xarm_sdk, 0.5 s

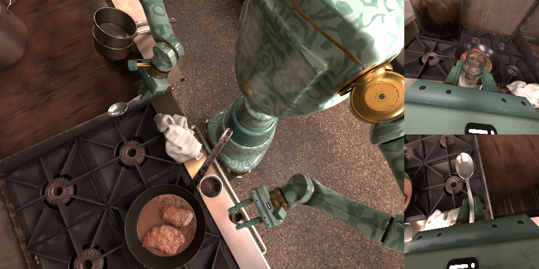R 457 -171 1095, 61 1 -79, 0 -100 -1, 10. L 384 338 1130, 92 -8 -38, -9 -100 1, 42. Camera 451 241 1907, -13 -22 -97, -87 48 1
right.set_servo_cartesian([457.5, -170.7, 1095.4, -179.4, -37.6, -0.1])
right.set_gripper_position(81)
left.set_servo_cartesian([384.1, 337.6, 1130.0, 178.5, -67.5, -3.5])
left.set_gripper_position(324)

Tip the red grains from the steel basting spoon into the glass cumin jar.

right.set_servo_cartesian([481.9, -170.8, 1032.0, -179.4, -37.4, -0.2])
right.set_gripper_position(0)
left.set_servo_cartesian([389.2, 337.4, 1060.8, 178.5, -67.5, -3.5])
left.set_gripper_position(235)
